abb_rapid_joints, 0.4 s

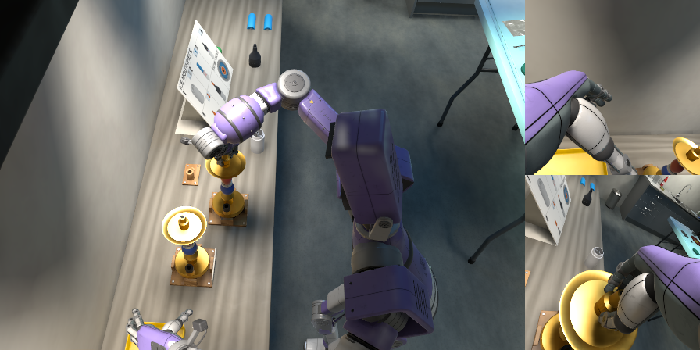R joints 128 49 -121 96 89 -111 155, 442 -348 309, 0 -1 -100, -41 -91 1, 27, tips 15 25 124, 24 66 125, 6 67 125, -10 43 56. L joints 67 55 -16 101 86 -76 52, 518 231 473, 7 -76 -64, -100 -9 0, 96, tips 15 12 123, 21 -106 124, 4 -106 125, -13 -107 122. Torso joints 511. Base. Camera 293 601 1522, 2 -59 -81, -100 -5 2
T_ROB_R: MoveAbsJ [127.9,48.7,-120.5,96.0,88.8,-110.7,154.8], vmax, fine, tool0;
T_ROB_R: g_MoveTo 26.8;
T_ROB_R: Set_thumb [14.6,25.1,124.0];
T_ROB_R: Set_index [23.9,66.4,125.0];
T_ROB_R: Set_middle [5.6,67.2,125.0];
T_ROB_R: Set_ring [-9.9,42.8,56.1];
T_ROB_L: MoveAbsJ [66.8,55.1,-15.5,100.8,86.0,-75.8,51.9], vmax, fine, tool0;
T_ROB_L: g_MoveTo 96.0;
T_ROB_L: Set_thumb [15.1,12.0,123.1];
T_ROB_L: Set_index [21.1,-105.7,124.2];
T_ROB_L: Set_middle [4.0,-106.2,125.3];
T_ROB_L: Set_ring [-12.5,-106.9,121.5];
Set_torso [511.0];
Set_base [0.0,0.0,0.0];

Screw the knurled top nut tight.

T_ROB_R: MoveAbsJ [134.3,60.8,-123.5,116.1,67.6,-97.2,120.4], vmax, fine, tool0;
T_ROB_R: g_MoveTo 35.5;
T_ROB_R: Set_thumb [14.6,21.5,124.4];
T_ROB_R: Set_index [23.9,71.6,125.0];
T_ROB_R: Set_middle [5.6,72.0,125.0];
T_ROB_R: Set_ring [-9.8,40.1,64.0];
T_ROB_L: MoveAbsJ [67.0,55.1,-15.5,100.9,86.0,-75.9,52.0], vmax, fine, tool0;
Set_base [-0.2,-0.2,0.0];
